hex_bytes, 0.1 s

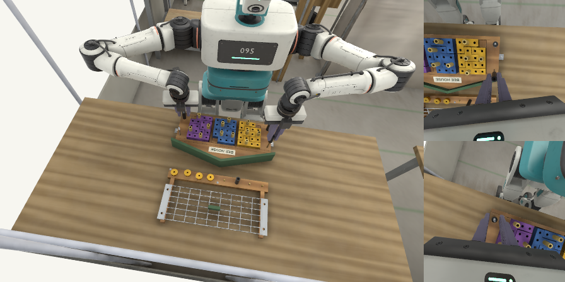R -91 795 597, -1 97 26, 100 0 3, 28. L 264 746 456, 0 100 0, 100 0 4, 15. Base. Camera 878, 3 87 50, 100 -4 0

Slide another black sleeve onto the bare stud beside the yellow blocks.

800800800800800800C88800801886800800800FFF800800800
